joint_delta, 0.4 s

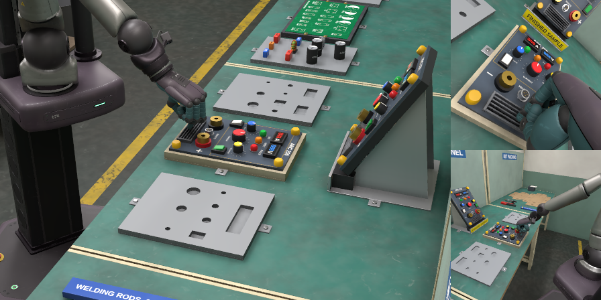R joints 28 16 48 120 7 13 -28, 466 169 47, 2 1 -100, 80 60 3, 0, tips 21 43 80, 18 44 123, 6 44 74, -10 40 66, -22 39 59. Torso joints 520. Base. Camera 1744 -599 870, -71 48 -51, 56 83 0

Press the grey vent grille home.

R466494475467484542527500t499500499i498511503m500500500r500499500l500500500 B500500500
